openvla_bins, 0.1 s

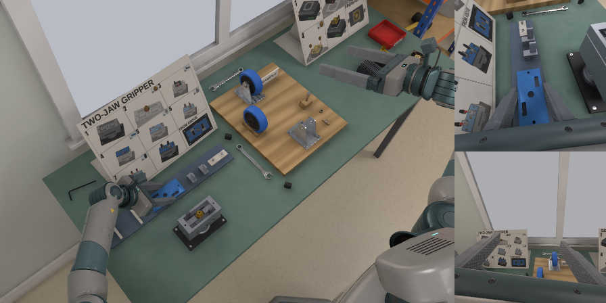R 270 -221 974, -76 -35 54, 65 -46 61, 128. L -202 135 1306, 47 4 88, 65 66 -38, 55. Base. Camera 1212, 4 -53 -85

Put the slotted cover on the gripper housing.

128 128 128 128 128 128 255 129 124 121 128 128 128 90 128 128 128
